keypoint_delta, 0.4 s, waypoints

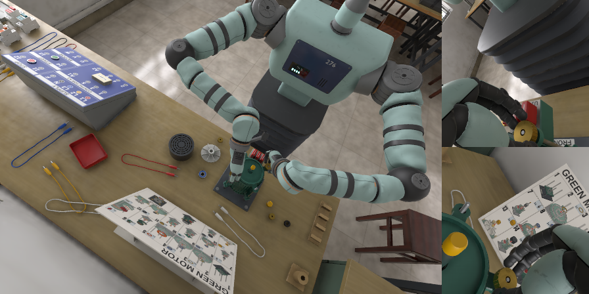R 147 684 241, 0 100 0, -16 0 -99, 24, tips 13 21 105, 20 58 105, 5 58 106. L 279 684 274, 0 100 0, 10 0 -100, 23, tips 12 -21 105, 20 -57 105, 5 -57 105. Base. Camera 1659, 13 89 44, 99 -15 0

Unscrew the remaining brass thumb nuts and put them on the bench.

R499500500492500480507500519t501515496i499494499m500494497 L499500501504500518499500478t501487497i499505499m500506498 B500500500
